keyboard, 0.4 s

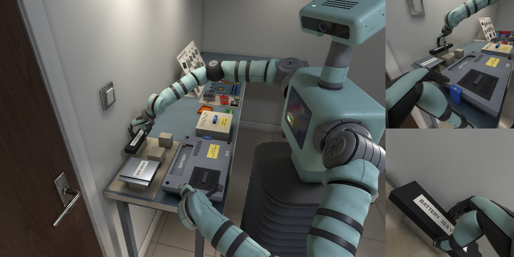R -238 688 940, 0 100 0, -97 0 24, 43, tips 13 11 105, 18 67 106, 4 67 105. L 29 641 553, 44 76 47, 73 0 -68, 81, tips 13 10 103, 18 -89 104, 3 -89 105. Base. Camera 777, 1 56 83, 100 -2 0

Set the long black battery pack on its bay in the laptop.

R> d30 r35 s17 x15
